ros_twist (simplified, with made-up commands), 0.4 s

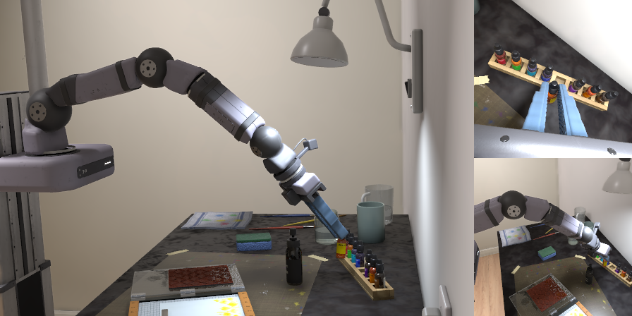R 743 74 113, 54 26 -80, 56 -82 12, 16. Camera 958 -1410 524, -29 95 -15, 96 28 -5

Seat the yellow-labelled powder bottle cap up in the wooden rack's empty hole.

twist: {linear: {x: 0.051, y: -0.027, z: 0.008}, angular: {x: 0.37, y: -0.14, z: -0.26}}
gripper: {position: 0.012}
